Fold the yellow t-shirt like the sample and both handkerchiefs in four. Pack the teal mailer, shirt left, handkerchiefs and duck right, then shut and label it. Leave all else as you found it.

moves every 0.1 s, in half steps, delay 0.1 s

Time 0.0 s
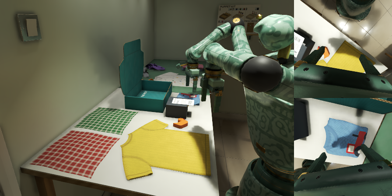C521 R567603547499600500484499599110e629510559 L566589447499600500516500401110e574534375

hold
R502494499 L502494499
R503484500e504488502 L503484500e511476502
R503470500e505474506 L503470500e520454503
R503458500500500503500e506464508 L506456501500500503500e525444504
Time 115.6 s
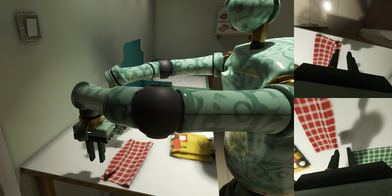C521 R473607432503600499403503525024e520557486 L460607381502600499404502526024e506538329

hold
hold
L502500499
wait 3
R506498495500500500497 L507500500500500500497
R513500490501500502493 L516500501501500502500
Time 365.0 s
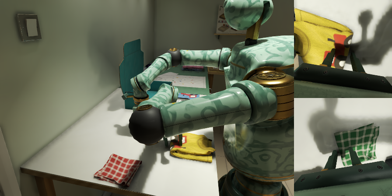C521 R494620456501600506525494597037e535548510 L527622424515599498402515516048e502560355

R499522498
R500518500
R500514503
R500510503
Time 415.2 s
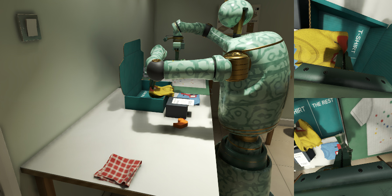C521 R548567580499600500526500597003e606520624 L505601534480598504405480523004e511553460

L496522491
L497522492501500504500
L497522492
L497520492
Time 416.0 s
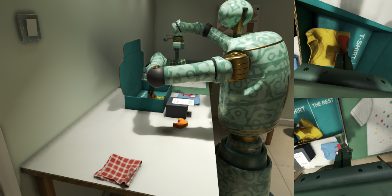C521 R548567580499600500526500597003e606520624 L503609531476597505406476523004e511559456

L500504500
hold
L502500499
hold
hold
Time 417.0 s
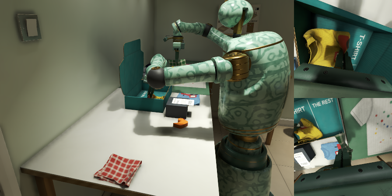C521 R548567580499600500526500597003e606520624 L502611531475597506406474523004e512560455

L484512495502500506500
L482514496502500506500
L480514497502500506500e501500494
L478512501503500508500e499494498
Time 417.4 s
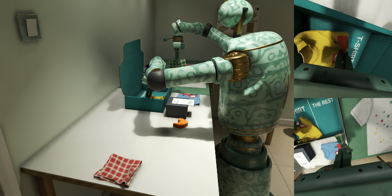C521 R548567580499600500526500597003e606520624 L498614530471596507407471523004e512561454

L478510504503500508500e499494498
L478510504502500509500
L478508504502500509500
L479508506502500509500
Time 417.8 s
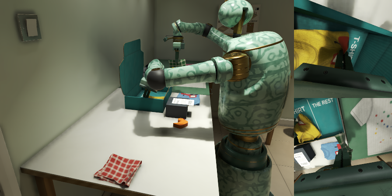C521 R548567580499600500526500597003e606520624 L493617531466594508409465522004e512561454

L476506505504498509500
L476506508504500509500
L476504508503500508500
L477504510500500507500
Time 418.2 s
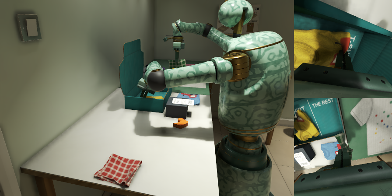C521 R548567580499600500526500597003e606520624 L488618533461592510411460521004e512562455

L480504510502500506500e498494511
L484504509502500506500e497488510
L488500507e499490508
L491498504
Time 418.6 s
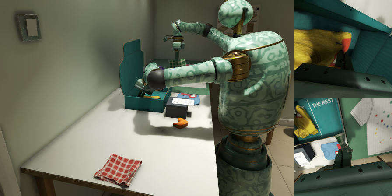C521 R548567580499600500526500597003e606520624 L484619534458590511412457521004e512561457

L494500502501500502500
L497502502
L498500501
hold
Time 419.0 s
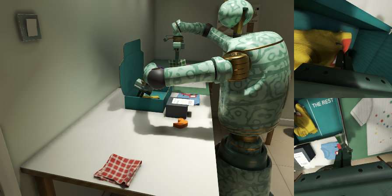C521 R548567580499600500526500597003e606520624 L483619535457590511413456521004e512561457

hold
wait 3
L500500500500500500514
L500500500498500501503
L503500500498500501491
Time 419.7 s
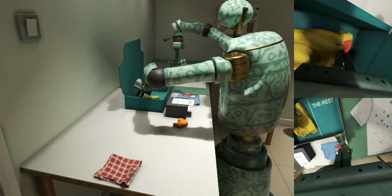C521 R548567580499600500526500597003e606520624 L483619535457590511413456521017e512561457

L500498500500500500505
L500498500500500500509
L500498500
L500496500498500501503
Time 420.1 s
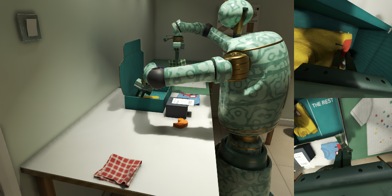C521 R548567580499600500526500597003e606520624 L483619535457590510413456521016e512560458

L499492498
L499488498501500502503
L500484500
L500482500
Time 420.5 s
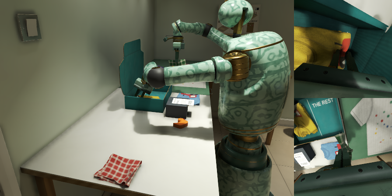C521 R548567580499600500526500597003e606520624 L482617535456589510413455521022e512559457

L500478500
L500474500
L500472500
L503470498499500498503
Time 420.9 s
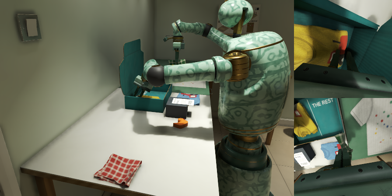C521 R548567580499600500526500597003e606520624 L482612535456589511413455521022e511557457

L506468498498500494500
L511466494497500490500
L517466492498500487500
L522466489496500485500
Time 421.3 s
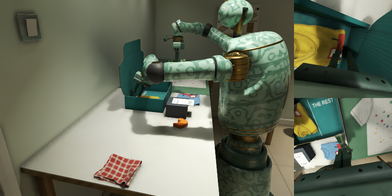C521 R548567580499600500526500597003e606520624 L484606534461592509411460522025e511552457

L525468486496500485500
L525468486496500485500
L526472488495500484500
L529474488494500482500
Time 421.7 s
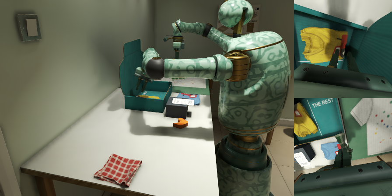C521 R548567580499600500526500597003e606520624 L489599532471595507407470523025e511548456

L529478488495500484500
L526480488496500485500
L522484489496500488500
L517488492497500490500
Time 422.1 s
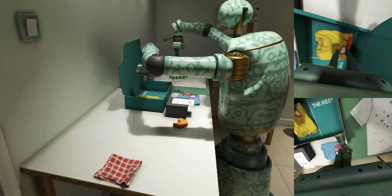C521 R548567580499600500526500597003e606520624 L494595530482598504405482524025e510545455

L512492496
L506496498
L503498498499500498500
hold
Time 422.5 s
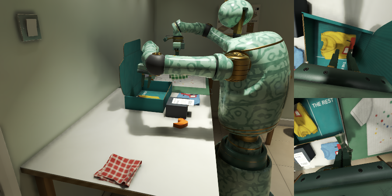C521 R548567580499600500526500597003e606520624 L496594529486599503404485524025e511545455

hold
hold
L503498500500502500500
L504498502500504500503
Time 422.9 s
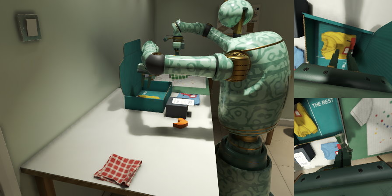C521 R548567580499600500526500597003e606520624 L496594529486599503404486524025e511544455

L506498501499510498500
L508500501499516498505
L511500502498522497500
L512500503499528496506
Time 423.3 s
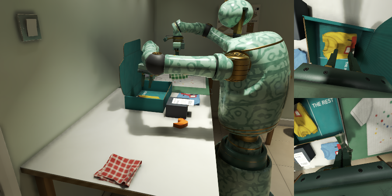C521 R548567580499600500526500597003e606520624 L498594529488599503407488535033e511544455

L514500505498532494500
L515502504496534495506
L517502502496536495500
L517502502496536495506
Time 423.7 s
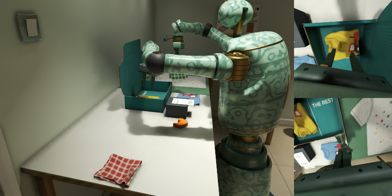C521 R548567580499600500526500597003e606520624 L501594530493600503420493560051e511543456

L517504502498536494500
L515504504498534494507
L517504502495534494500
L517504502496536495505
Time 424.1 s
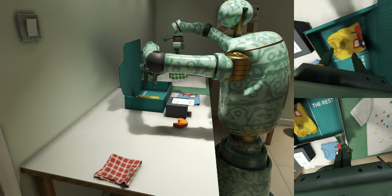C521 R548567580499600500526500597003e606520624 L505595531498600501438498578063e511543457

L517504502496536495500
L517506502498534497504
L518506501499532498500
L520506503499530498505
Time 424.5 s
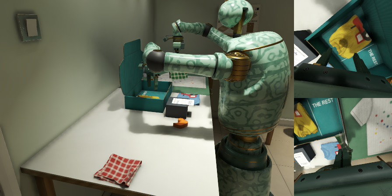C521 R548567580499600500526500597003e606520624 L508597531500600500457500590067e511542459

L520508503500530500500
L520510503500532500504
L520512500497532500500
L520512500497530500504
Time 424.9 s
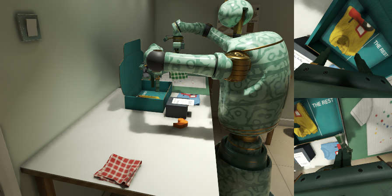C521 R548567580499600500526500597003e606520624 L512599532500600498478502598076e511542460

L520514503500530500500
L518516501500532500505
L516518501499532498500
L514518499499530498503
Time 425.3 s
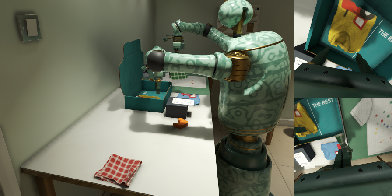C521 R548567580499600500526500597003e606520624 L515603532500600497501503600085e511543461

L512522499500528500500
L509524498500526500500
L506530498500518500500
L504536499500510500500
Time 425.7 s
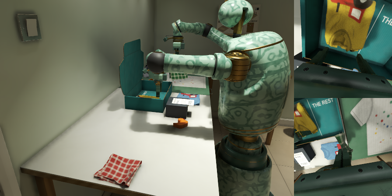C521 R548567580499600500526500597003e606520624 L517609532500600497520503598088e511545462

L504536499500506500500
L504530499500504500500
L502520499
L502512499
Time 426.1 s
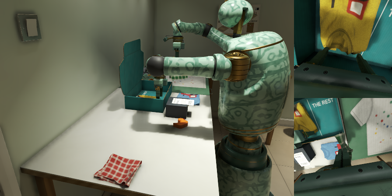C521 R548567580499600500526500597003e606520624 L517615532500600497523503597088e511549462

hold
hold
L500500500500502500500
hold
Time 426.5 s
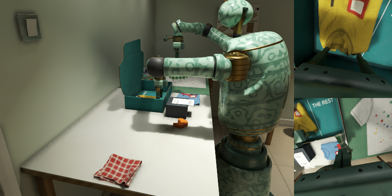C521 R548567580499600500526500597003e606520624 L517616532500600497523503597088e511549462

hold
L500506500
L500514500501500502500
L500518500
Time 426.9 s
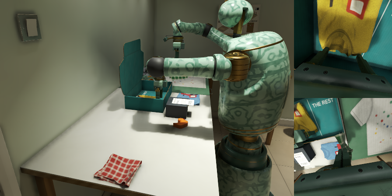C521 R548567580499600500526500597003e606520624 L517617532499600497523503597088e512550463

L502514499
hold
hold
L500500500
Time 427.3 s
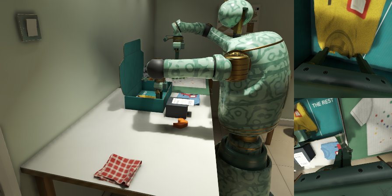C521 R548567580499600500526500597003e606520624 L517619532499600497523503597088e512551463

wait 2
L500504500498500501500
L500510500
L500514500
L500510500
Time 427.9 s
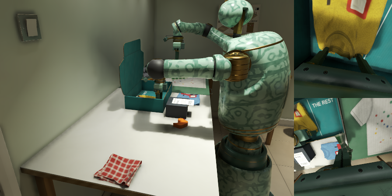C521 R548567580499600500526500597003e606520624 L517621532499600497523504597087e512552463

hold
L502504499499500498500
hold
L499502498
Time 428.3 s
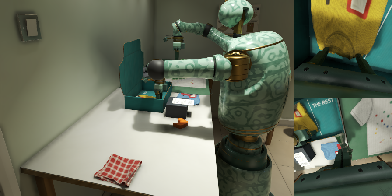C521 R548567580499600500526500597003e606520624 L517621532499600497524503597088e512552463

hold
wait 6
L502504499500500500500
hold
L500502497500500500505
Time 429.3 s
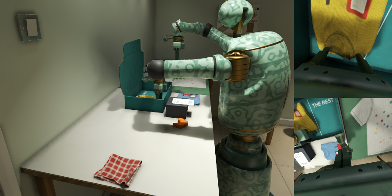C521 R548567580499600500526500597003e606520624 L517621532499600497524503597088e512553463

hold
L499502496498500501504
L500502493
L500502493500500500505
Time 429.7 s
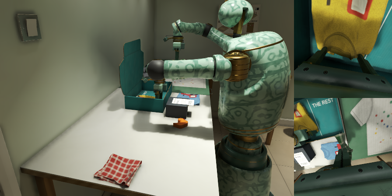C521 R548567580499600500526500597003e606520624 L517621532499600497524503597097e512552462

L500502493
L500502493497498500504
L500502493497498500500
L500504493497500500505
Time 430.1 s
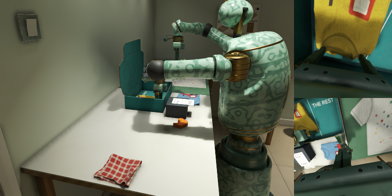C521 R548567580499600500526500597003e606520624 L517621531499600498523503597110e511552461

L498504491
L500502493
hold
hold
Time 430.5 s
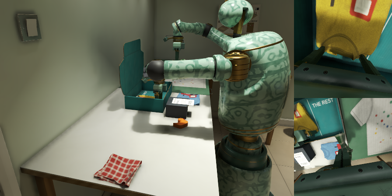C521 R548567580499600500526500597003e606520624 L516621530499600497524503597110e511552460

hold
L500500497
hold
L500498497
L500496497
L500492497
L502490499
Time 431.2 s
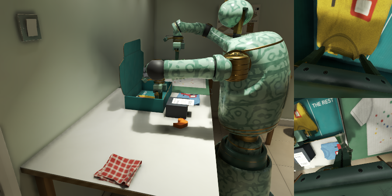C521 R548567580499600500526500597003e606520624 L516620530499600497524503597110e511552460

R500498500 L500486500
L500484500
L499480498
R499498498 L499480498498500501497
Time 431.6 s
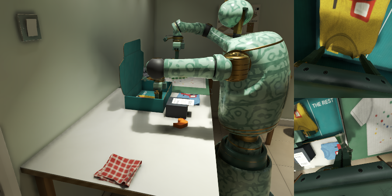C521 R548567580499600500526500597003e606520624 L516616529499600497523504597110e511550460

R499498498500502500500 L500478500
R497500500500504500500 L502476499500500500495
R493500500498506501500 L499470498502500499500
R490500500500508503500 L498464497502500499496
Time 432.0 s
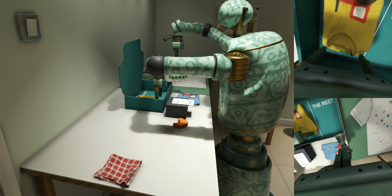C521 R547567580499600499529501596003e606519624 L516611529499600497524503597099e511547460

R488500501501508502500 L498462497502500499500
R486500501500508500500 L498460497503500500496
R483500500498506501500 L495460496
R482500499500506503500 L495460496502500499496
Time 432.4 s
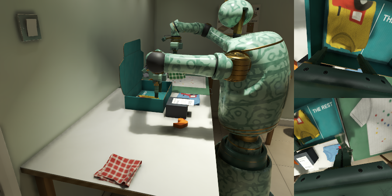C521 R544567580499600499533501594003e604519623 L515604529499600498523502597095e511542458

R480500500500506503500 L496464495
R480500500500504503500 L498470494502500499495
R476500498500500503500 L494476489
R472502496498496504500 L494478482500500500494
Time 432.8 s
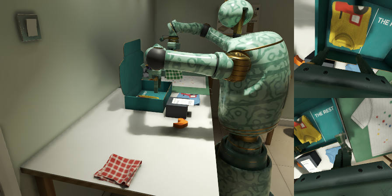C521 R539568580497600499536502593003e601520621 L514597528500600499524501597086e511539455

R466504495499496506500 L490480470
R464504492499496506500 L488482461500500500495
R463504490499496506500 L484482449
R463504490499496506500 L481482439500500500494
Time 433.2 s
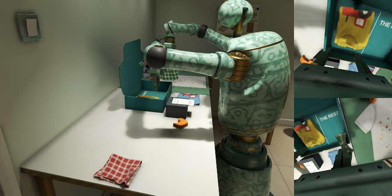C521 R532569579494600498533504594003e596522619 L511593520500600499524501597075e511536447

R467506492499496506500 L481484434
R470508493499494506500 L480488430500500500494
R475508494498494504500 L480490427
R481508494498496504500 L482492426500500500496
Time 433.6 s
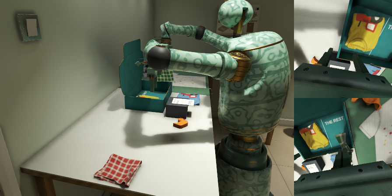C521 R525570578491600496529506596003e592524617 L507591505500600500524500597063e513535433

R489510496498498504500 L483494428
R493512498500498503500 L483496430497500500497
R494514499500498503500 L483500428
R493516498500498503500 L482502423
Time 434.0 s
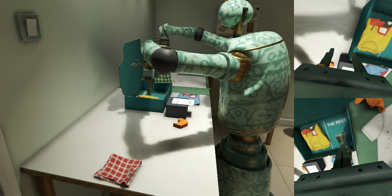C521 R523573577489599495527507596003e591527617 L503590490500600499524501597056e517535419

R495520496500498503500 L481502419
R496522498500498503500 L480504417500500500495
R496522498500498503500 L479506413
R496522498500498503500 L478508411500500500497
